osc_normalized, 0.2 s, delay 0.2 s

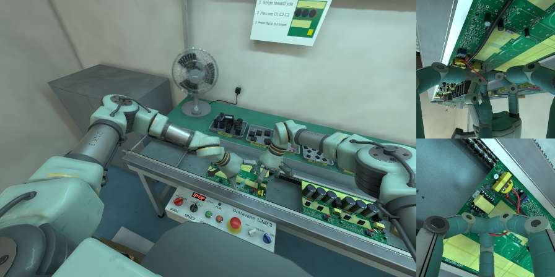R 544 -13 96, -28 8 -96, -19 97 13, 0, tips 0 -3 134, 5 5 134, -5 5 134. L 509 59 136, 30 -60 -75, 60 72 -34, 54, tips 0 36 137, 30 -18 137, -30 -18 137. Base. Head 22 42. Camera 105 76 684, 68 26 -68, 38 -93 3

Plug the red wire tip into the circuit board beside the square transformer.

[0.000, 0.001, -0.004, 0.000, 0.000, 0.000, 0.48, 0.000, 0.000, 0.000, 0.000, 0.000, 0.000, 0.000, 0.000, 0.000, 0.000, 0.000, 0.000, 0.000, 0.000, 0.000, 0.23, 0.000, 0.000, 0.000, 0.000, 0.000, 0.000, 0.000, 0.000, 0.000, 0.000, 0.000, 0.000, 0.000, 0.000]
